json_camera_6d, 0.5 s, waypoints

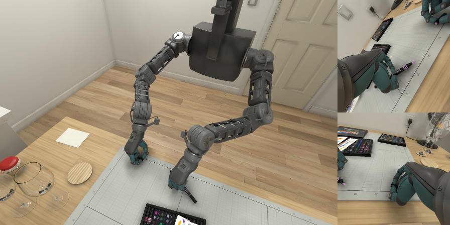R -119 213 726, 27 85 45, -65 50 -57, 1, tips 18 34 107, 21 55 108, 6 45 63, -11 43 56. L 43 286 651, 8 81 58, 73 -44 53, 2, tips 18 -31 107, 20 -52 109, 6 -45 64, -10 -43 57. Base. Camera 653, 3 -74 -67
{"right": {"position": [-0.119, 0.213, 0.726], "rotation": [0.712, 0.142, -0.688, -0.650, 0.505, -0.568], "gripper": 0.001, "thumb": [0.018, 0.034, 0.107], "index": [0.021, 0.055, 0.108], "middle": [0.006, 0.045, 0.063], "ring": [-0.011, 0.043, 0.056]}, "left": {"position": [0.043, 0.286, 0.651], "rotation": [-0.684, -0.376, 0.625, 0.725, -0.443, 0.528], "gripper": 0.002, "thumb": [0.018, -0.031, 0.107], "index": [0.020, -0.052, 0.109], "middle": [0.006, -0.045, 0.064], "ring": [-0.010, -0.043, 0.057]}, "base": [0.000, 0.000, 0.000]}

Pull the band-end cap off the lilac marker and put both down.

{"right": {"position": [-0.119, 0.216, 0.729], "rotation": [0.712, 0.141, -0.688, -0.650, 0.504, -0.568], "gripper": 0.000, "thumb": [0.021, 0.041, 0.104], "index": [0.021, 0.047, 0.102], "middle": [0.006, 0.045, 0.063], "ring": [-0.011, 0.043, 0.056]}, "left": {"position": [0.042, 0.289, 0.653], "rotation": [-0.685, -0.377, 0.624, 0.725, -0.442, 0.529], "gripper": 0.000, "thumb": [0.017, -0.033, 0.106], "index": [0.021, -0.046, 0.105], "middle": [0.006, -0.045, 0.065], "ring": [-0.010, -0.043, 0.057]}, "base": [0.000, 0.001, 0.000]}
